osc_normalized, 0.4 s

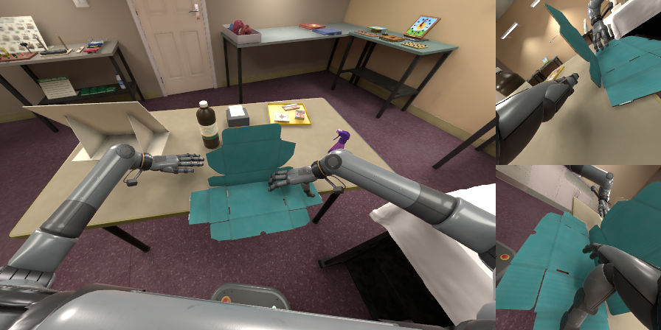R 493 -126 744, -4 10 -99, 8 99 10, 96, tips 17 -36 107, 32 130 107, 6 131 108, -21 131 104. L 518 319 759, 10 -23 -97, -54 80 -25, 28, tips 58 -103 74, 33 -143 97, 6 -153 101, -22 -144 97. Base. Head 6 49. Camera 128 8 1308, 66 6 -75, 10 -100 0

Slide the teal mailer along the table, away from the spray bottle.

[0.225, -0.198, -0.012, 0.034, -0.021, 0.455, -1.00, 0.000, 0.000, 0.000, 0.000, 0.000, 0.000, 0.000, 0.000, 0.000, 0.000, 0.000, 0.000, 0.000, 0.000, 0.000, 0.000, 0.000, 0.000, 0.41, 0.000, 0.000, 0.000, 0.000, 0.000, 0.000, 0.000, 0.000, 0.000, 0.000, 0.000, 0.000, 0.000, 0.000, 0.000, 0.000, 0.000]
